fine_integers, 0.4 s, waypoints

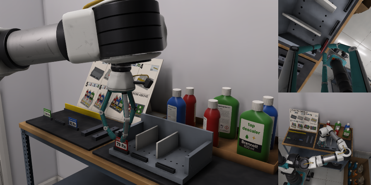R 426 -298 884, -4 0 -100, -100 -5 4, 28, tips 0 -20 199, 17 10 200, -18 10 200. Base. Camera -121 -872 1232, 72 65 -26, 67 -74 0
42588,-29845,88405,22496,-21481,-428,2782,0,-2044,19945,1735,1025,19979,-1752,1034,19983,0,0,0

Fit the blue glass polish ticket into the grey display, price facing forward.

43155,-24912,93783,22482,-21469,-431,2847,0,-2066,19943,1762,1058,19974,-1781,1068,19979,4,4,0
